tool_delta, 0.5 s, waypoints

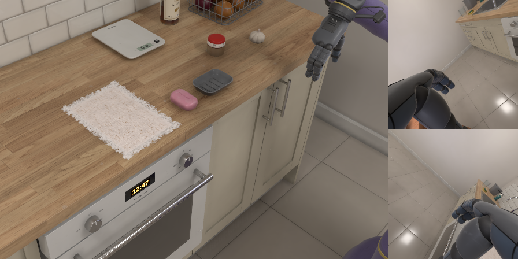R 355 666 1028, 0 100 0, -69 0 -72, 83, tips 17 -11 104, 26 92 107, 7 92 107. L 583 698 704, 0 100 0, 69 0 72, 83, tips 17 11 104, 26 -92 107, 7 -92 107. Camera 1842, 4 65 76, 100 -5 0

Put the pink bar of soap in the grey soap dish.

R460511505500497500496t500505501i500498500m500498500 L499500500
